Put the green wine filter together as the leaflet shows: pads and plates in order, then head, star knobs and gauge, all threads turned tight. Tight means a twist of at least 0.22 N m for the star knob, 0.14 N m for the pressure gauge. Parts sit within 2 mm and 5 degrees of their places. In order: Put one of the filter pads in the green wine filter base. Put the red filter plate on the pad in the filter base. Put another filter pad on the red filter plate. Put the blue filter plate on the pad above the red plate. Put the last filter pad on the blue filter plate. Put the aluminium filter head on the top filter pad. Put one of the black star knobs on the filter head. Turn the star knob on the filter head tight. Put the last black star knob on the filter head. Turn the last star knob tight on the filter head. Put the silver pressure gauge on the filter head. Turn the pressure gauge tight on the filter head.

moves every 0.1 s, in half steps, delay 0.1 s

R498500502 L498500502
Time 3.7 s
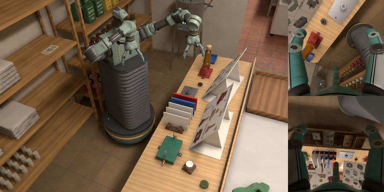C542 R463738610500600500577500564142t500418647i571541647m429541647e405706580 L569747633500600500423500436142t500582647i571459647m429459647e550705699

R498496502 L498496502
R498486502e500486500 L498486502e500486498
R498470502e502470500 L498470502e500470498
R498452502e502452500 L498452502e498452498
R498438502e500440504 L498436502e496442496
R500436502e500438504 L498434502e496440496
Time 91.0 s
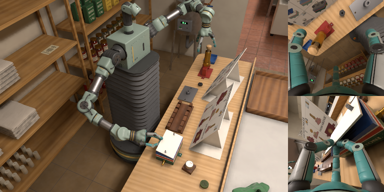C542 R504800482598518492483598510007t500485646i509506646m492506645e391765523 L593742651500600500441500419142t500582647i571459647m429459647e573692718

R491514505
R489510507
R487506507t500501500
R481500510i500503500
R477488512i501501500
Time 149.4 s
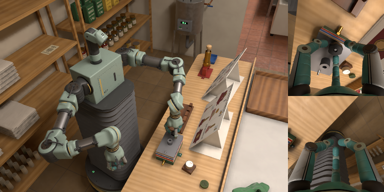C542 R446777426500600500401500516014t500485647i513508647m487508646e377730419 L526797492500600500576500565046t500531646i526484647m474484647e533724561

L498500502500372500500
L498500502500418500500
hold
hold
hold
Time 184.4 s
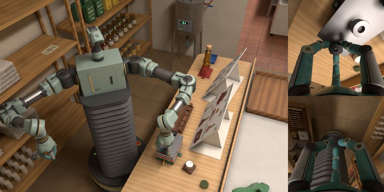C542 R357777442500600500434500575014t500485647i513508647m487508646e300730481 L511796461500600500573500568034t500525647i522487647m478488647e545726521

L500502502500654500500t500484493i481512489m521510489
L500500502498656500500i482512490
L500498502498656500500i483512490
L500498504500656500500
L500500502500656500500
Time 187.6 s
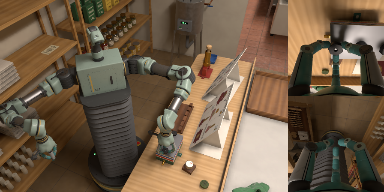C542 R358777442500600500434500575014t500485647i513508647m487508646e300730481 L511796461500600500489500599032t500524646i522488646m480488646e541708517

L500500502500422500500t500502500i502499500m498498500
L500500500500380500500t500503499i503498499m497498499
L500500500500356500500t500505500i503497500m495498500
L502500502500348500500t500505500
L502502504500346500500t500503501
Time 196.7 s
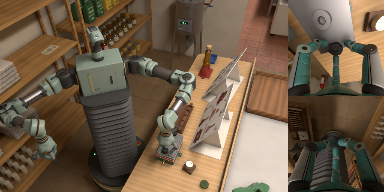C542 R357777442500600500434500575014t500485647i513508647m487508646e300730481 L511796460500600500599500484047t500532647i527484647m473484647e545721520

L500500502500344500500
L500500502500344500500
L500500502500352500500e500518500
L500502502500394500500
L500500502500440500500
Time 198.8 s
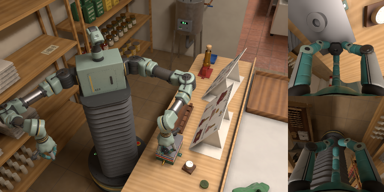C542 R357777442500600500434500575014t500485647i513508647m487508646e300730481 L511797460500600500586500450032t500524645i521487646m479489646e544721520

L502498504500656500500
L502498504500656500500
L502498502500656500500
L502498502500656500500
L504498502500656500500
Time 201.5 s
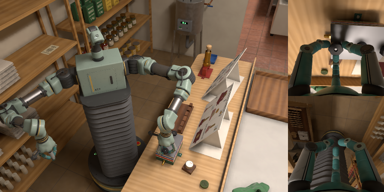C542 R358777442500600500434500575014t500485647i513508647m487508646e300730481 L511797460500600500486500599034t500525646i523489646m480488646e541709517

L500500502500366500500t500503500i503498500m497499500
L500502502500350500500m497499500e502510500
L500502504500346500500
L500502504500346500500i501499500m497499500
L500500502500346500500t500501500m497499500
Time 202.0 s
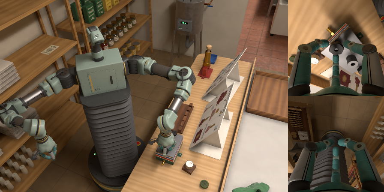C542 R357777442500600500434500575014t500485647i513508647m487508646e300730481 L511797461500600500411500546042t500529646i526486647m476486646e542711518

L500500502500346500500i500499500
L500500502500344500500i500499500
L500502502500344500500t500501501
L500500502500344500500e504514502
L500500502498346500500
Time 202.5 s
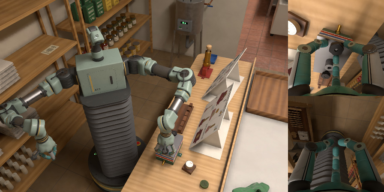C542 R357777442500600500434500575014t500485647i513508647m487508646e300730481 L511797461500600500412500453045t500530646i526485647m474485646e543714518

L500500502500346500500m499499500
L500502504500346500500
L500500502500344500500
L500502502500344498500
L500500502500344500500
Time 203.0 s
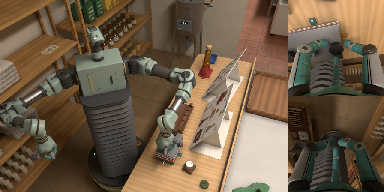C542 R357777442500600500434500575014t500485647i513508647m487508646e300730481 L511797461500600500500500400046t500531647i526485647m473484646e544717519

L500500502500346500500e500514498
L500500502500346500500
L500500502500346500500
L500502502500344500500
L500502502500344500500
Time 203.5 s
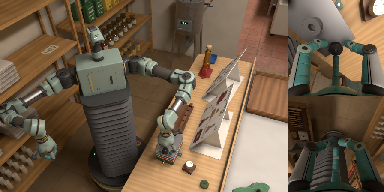C542 R358777442500600500434500575014t500485647i513508647m487508646e300730481 L511796460500600500588500453046t500531647i526485647m473484646e544720520

L500500502500346500500
L500500502500346500500
L500500502500346500500
L500502502500352500500
L500502502500392500500
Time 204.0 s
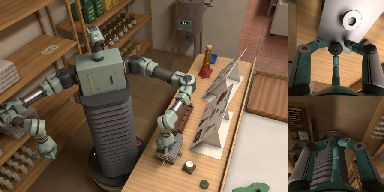C542 R357777442500600500434500575014t500485647i513508647m487508646e300730481 L511797460500600500583500556046t500531647i526485647m473484646e545725521

hold
L500500502500478500500
hold
hold
L500500502
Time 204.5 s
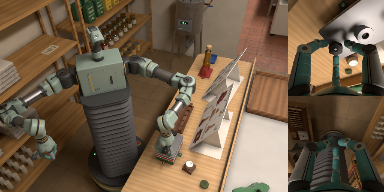C542 R357777442500600500434500575014t500485647i513508647m487508646e300730481 L511797461500600500548500588046t500531647i526485647m473484646e545728521

Lt500491500i493504500m507504500
L500500502500504500500t500487500i489506500m510506500
L500500502500530500500t500491500
L500500502500576500500t500495497i493504497m504503498e498480496
L500502502500618500500t500484491i480512488m517510490
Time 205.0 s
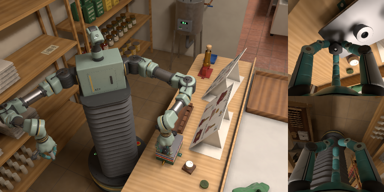C542 R357777442500600500434500575014t500485647i513508647m487508646e300730481 L511796461500600500554500584034t500524648i522487648m478488647e545728521

L502502502500644500500t500479488i475516483m524512485
L502500502500652500500t500480490
L500500502498656500500t500478489i474518483m527513484
L500500500498656500500t500476487i472521479m530515481
L500498502500656500500t500473485i469522476m533516478
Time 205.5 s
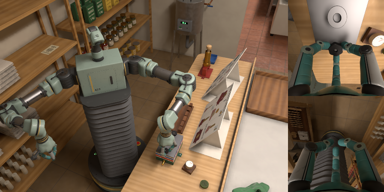C542 R357777442500600500434500575014t500485647i513508647m487508646e300730481 L511797461500600500600500501031t500522646i520486646m478489646e545723520

L500498502500656500500
L500498502500656500500i469522477
L500498502500656500500
L500498502500658500500e493472493
L502498502500658500500
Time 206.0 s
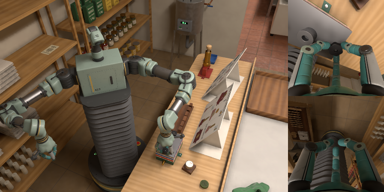C542 R357777442500600500434500575014t500485647i513508647m487508646e300730481 L511797460500600500547500412031t500522646i519487646m479489646e544719520

L502498504500656500500i470523477m534515478
L502498504500656500500
L502498504500656500500
L502498504500656500500
L502498502500656500500
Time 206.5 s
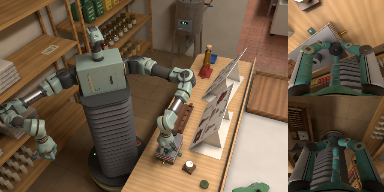C542 R357777442500600500434500575014t500485647i513508647m487508646e300730481 L510797460500600500434500425031t500522646i520488646m479489646e543714518

L504498502500656500500
L504498502500656500500
L504498502498656500500
L504498502498656500500i470523477m534514478
L504498502498658500500
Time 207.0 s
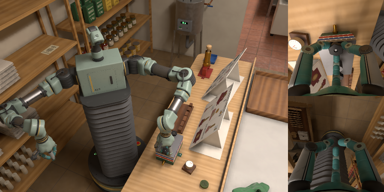C542 R357777442500600500434500575014t500485647i513508647m487508646e300730481 L510797460500600500401500512030t500522646i519487646m479490646e542712518

L504498502500658500500i471525477m535512478
L504498502500632500500i473527476
L504498502500586500500i474529477m536508478
hold
Li477532476m538505478
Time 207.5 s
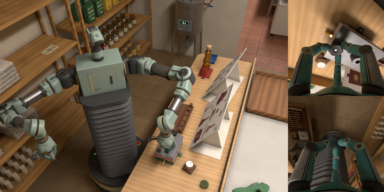C542 R357777442500600500434500575014t500485647i513508647m487508646e300730481 L510797461499600500446499584030t500522646i516483645m477494645e541710517

hold
Lt499473485i477534476m538503478
Lt499479490i479527482m531506484
Lt500493497i492508496m510502496
Lt500501500i501500500m499500500
Lt500502500i502499500m499498500
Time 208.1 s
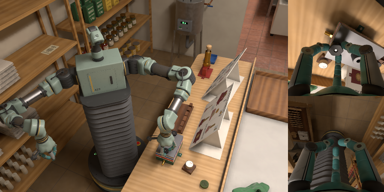C542 R357777442500600500434500575014t500485647i513508647m487508646e300730481 L510797461499600500449499586032t500523646i516482646m476495645e541710517

Lt500502500i503499500m498497500
Lt500503500i504499500m497497500
Lt500512500i513497500m491491501
Lt500522499i520494500m485486501
Lt500520500i520494501m486486501
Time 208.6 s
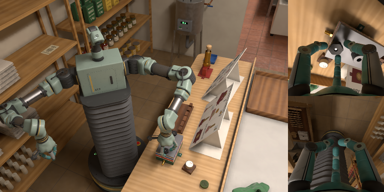C542 R358777442500600500434500575014t500485647i513508647m487508646e300730481 L511797461500600500449500586049t500533647i525480646m470488646e541710518

Lt500511500i513496500
Lm495495500
hold
L500496502
L500474502
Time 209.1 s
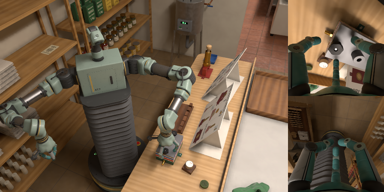C542 R358777442500600500434500575014t500485647i513508647m487508646e300730481 L511797461500600500450500586081t500549647i542475646m458476647e541710518

L502450500500496500500
L510444497500478500500e497464508
L521456492500452500500
L534472488500416500500i501501500
L542484484500384500500
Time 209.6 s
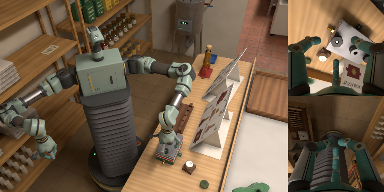C542 R357777442500600500434500575014t500485647i513508647m487508646e300730481 L513789460500600500437500578081t500549647i542475646m458476647e541705519

L548490481500362500500
L552498481500352500500
L557506478500350498500
L559512478500350498500
L561514476500348500500
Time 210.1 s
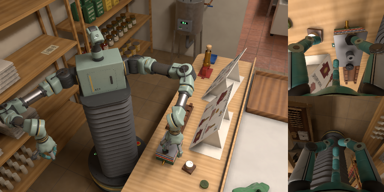C542 R357777442500600500434500575014t500485647i513508647m487508646e300730481 L523787455500600500400500493081t500549647i542476646m458476647e542707520

L561516476500348500500
L561518476500348500500
L559520478500350498500
L552524480500350498500
L546530483500354498500e488526481
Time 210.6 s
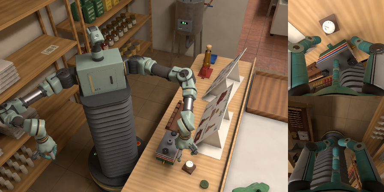C542 R358777442500600500434500575014t500485647i513508647m487508646e300730481 L535791450500600501457500410082t500549647i542476646m458476647e542712518

L542534484498370498500
L536534488498394498500
L525524491498432500500
hold
L504504500500488500500
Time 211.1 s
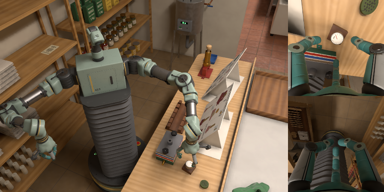C542 R358777442500600500434500575014t500485647i513508647m487508646e300730481 L543797447500600500533500406082t500549647i542476646m458476647e540718514

hold
hold
hold
L502526500t500492500i492504500m507504500
L502552496t500488500i489506500m511506500
L502572496498500500500t500488500i489506500
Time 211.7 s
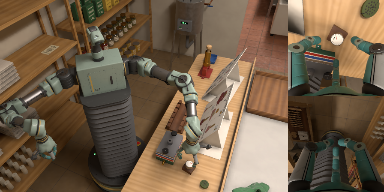C542 R357777442500600500434500575014t500485647i513508647m487508646e300730481 L543797447500600500536500407079t500547647i541477646m459476647e540718514

L502570498t500488500i490506500m511506500
L502554500t500488500i490506500m510506500
L502536502t500488500i490506500m510506500
L500518502i490506500m510506500
Lt500501500i496502500m501500500
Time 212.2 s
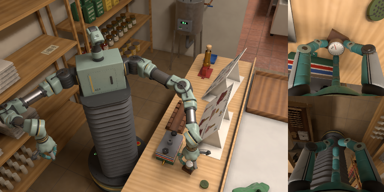C542 R358777442500600500434500575014t500485647i513508647m487508646e300730481 L544810446500600500536500407041t500527647i525486647m475485647e538726512

Lt500494497i493504497m508504497
Lt500487495i485508493m515509493
Lt500481492i479511489m522512489
L500504502t500483493i480511490m521512489
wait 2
L500484502m520513490
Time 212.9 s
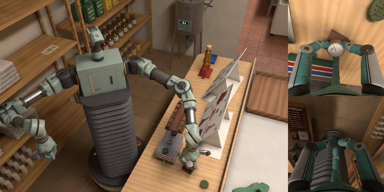C542 R357777442500600500434500575014t500485647i513508647m487508646e300730481 L544810446500600499536499407037t500525646i523487646m476486646e538727512

L498464504500498500500
L491444513500480500500
L479434526500456500500
L465430543500420500500e535466546
L456428556500392500500e542480557
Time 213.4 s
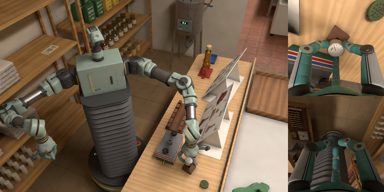C542 R357777442500600500434500575014t500485647i513508647m487508646e300730481 L541801449500600499553499415037t500525646i523487646m476486646e542720516

L445430566502370502500e547508567
L440430572500360502500e545526567
L438432576500356500500e538526560
L437434578500354500500e530514554
L437440578502352500500e522500543
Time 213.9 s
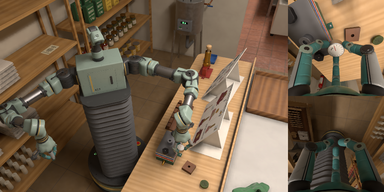C542 R358777442500600500434500575014t500485647i513508647m487508646e300730481 L531788461500600499599499483037t500525646i523487646m476486646e549722528

L438448576502350502500
L442462568502362502500
L452476557500380502500
L467490541502416502500
L481498524502452500500
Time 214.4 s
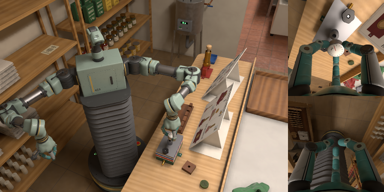C542 R358777442500600500434500575014t500485647i513508647m487508646e300730481 L519779475500600499571500571037t500525646i523487646m476486646e554723536

hold
hold
hold
hold
L500510502
L500520502
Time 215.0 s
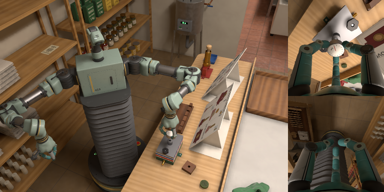C542 R358777442500600500434500575014t500485647i513508647m487508646e300730481 L518779477500600500560499580037t500525646i523487646m476486646e554724537

L500530502
L500532504
L500530504
L500528502
L500526502
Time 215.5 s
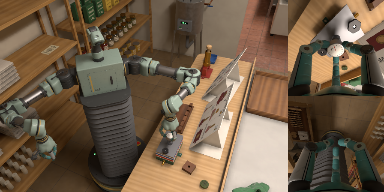C542 R358777442500600500434500575014t500485647i513508647m487508646e300730481 L518785477500600500560499580037t500525646i523487646m476486646e554727537

L500522502
L500516502498502500500
L500510502498512500500
L500504502498554500500
L500504502500600500500
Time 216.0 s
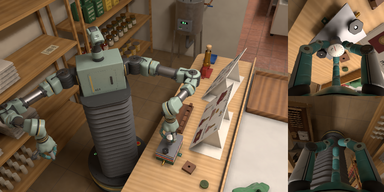C542 R358777442500600500434500575014t500485647i513508647m487508646e300730481 L518788477500600500563500578037t500525646i523487646m476487646e554729537

L500504500500638500500
L500504500500654500500
Re502498498 L500504500500660500500e498472496
L500504500500660500500
L498504500500662500500
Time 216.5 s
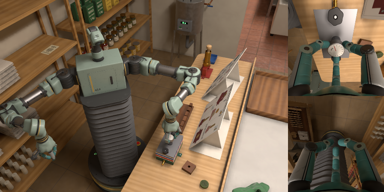C542 R358777442500600500434500575014t500485647i513508647m487508646e300730481 L518788477500600499600500495037t500526646i523487646m476487646e554725537

L498504500500662500500
L498504500500662500500
L496504500500662500500
L496504500500662500500
L496504500500662500500
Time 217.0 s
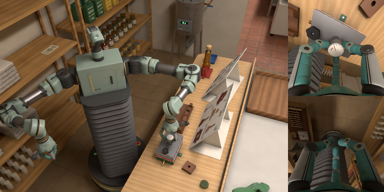C542 R358777442500600500434500575014t500485647i513508647m487508646e300730481 L518788476500600500539500408037t500525646i523487646m476487646e554720537

L496504502500660500500e496474496
L496504502500660500500
L496504502500662500500
L496504502500662500500
L496504504500662500500
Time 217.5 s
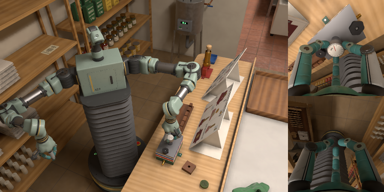C542 R358777442500600500434500575014t500485647i513508647m487508646e300730481 L518788476500600500435500424037t500525646i523487646m476486646e553715536

L496504504500662500500
L496504504500662500500
L496504504502662500500
L497504506502662500500
L497504506500652500500
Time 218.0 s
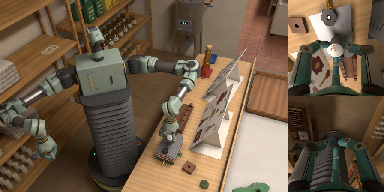C542 R358777442500600500434500575014t500485647i513508647m487508646e300730481 L518788476500600500403500525037t500525646i522486646m476486646e552712535

L498504504500612500500e494482495
hold
hold
hold
hold
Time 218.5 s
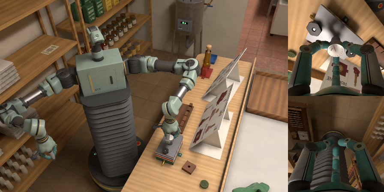C542 R358777442500600500434500575014t500485647i513508647m487508646e300730481 L518788477500600500434500575037t500525646i522486646m475487646e551709534

hold
L500504504500498500500t500492498i490506496m511506496
L500504502500486500500t500499500i499500500m501500500
L500504502500446500500t500502500i501499500m499499500
L502506500500402500500t500503500i502499500m498499500
L502506500500368500500t500504500i503498500m497499500
